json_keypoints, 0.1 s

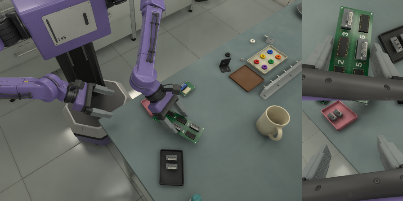R 509 -36 77, 45 74 -50, 86 -52 0, 86. L 701 138 61, 65 28 -70, 40 -92 0, 69. Camera 954 -143 767, -45 30 -84, 54 84 0
{"right": {"points": [455.3, -124.4, 137.1, 464.0, -8.2, 76.9, 554.6, -63.1, 77.2]}, "left": {"points": [622.3, 103.7, 145.5, 718.4, 96.8, 61.3, 683.0, 178.5, 61.3]}}

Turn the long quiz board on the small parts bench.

{"right": {"points": [455.3, -124.3, 137.2, 464.0, -8.1, 77.0, 554.6, -63.0, 77.3]}, "left": {"points": [628.9, 53.4, 134.1, 716.4, 86.3, 49.1, 659.9, 141.9, 49.3]}}
